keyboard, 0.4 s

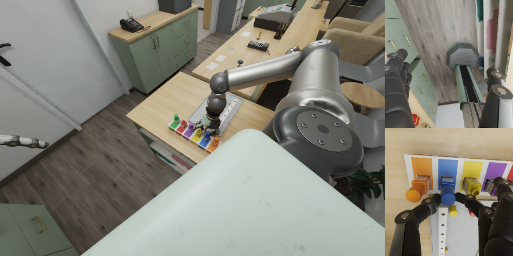R 86 605 362, -4 100 1, -90 -4 44, 18, tips 0 -20 144, 23 78 145, 0 16 146, -23 84 143. L -481 324 109, 0 100 0, 79 0 62, 126, tips 0 76 145, 23 -74 147, 0 -74 147, -23 -74 147. Base. Head -38 57. Camera 1578, 0 84 54, 100 0 0

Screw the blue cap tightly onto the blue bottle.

R> d1 e33 l1 x14
